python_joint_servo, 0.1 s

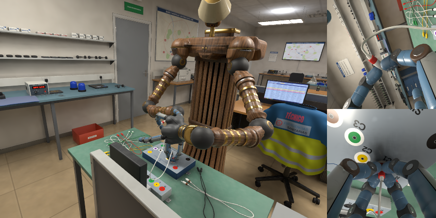R joints 22 37 -86 108 30 -97 -1, 518 117 67, 17 12 -98, 25 96 16, 8, tips 0 -14 178, 14 1 179, 0 14 178, -13 0 178. L joints 52 50 -67 82 124 -88 -51, 670 136 335, -22 -95 -21, -40 28 -87, 5, tips 0 12 162, 114 0 177, -1 -13 163, -114 0 177. Torso joints 398. Base. Camera 1219 665 661, -70 -65 -30, -69 72 5
right.servo_j([0.387, 0.638, -1.508, 1.887, 0.527, -1.700, -0.010])
right.gripper.move(0.008)
right.move_thumb(0.000, -0.014, 0.178)
right.move_index(0.014, 0.001, 0.179)
right.move_middle(0.000, 0.014, 0.178)
right.move_ring(-0.013, 0.000, 0.178)
left.servo_j([0.908, 0.874, -1.177, 1.433, 2.159, -1.544, -0.893])
left.gripper.move(0.005)
left.move_thumb(0.000, 0.012, 0.162)
left.move_index(0.114, 0.000, 0.177)
left.move_middle(-0.001, -0.013, 0.163)
left.move_ring(-0.114, 0.000, 0.177)
torso.move(0.398)
base.move(0.000, 0.000, 0.000)

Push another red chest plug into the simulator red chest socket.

right.servo_j([0.385, 0.637, -1.509, 1.879, 0.524, -1.696, -0.010])
right.gripper.move(0.009)
right.move_thumb(0.000, -0.015, 0.178)
right.move_index(0.014, 0.001, 0.178)
left.servo_j([0.908, 0.874, -1.177, 1.435, 2.160, -1.543, -0.892])
left.gripper.move(0.000)
left.move_thumb(0.000, 0.006, 0.157)
left.move_middle(-0.001, -0.003, 0.155)
